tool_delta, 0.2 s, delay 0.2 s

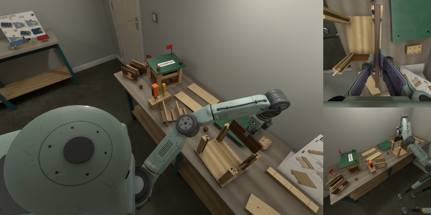R 450 679 402, 0 100 0, 88 0 48, 10. Base. Camera 957, 0 76 65, 100 0 0

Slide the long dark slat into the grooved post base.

R500500558500500500497 B500500500
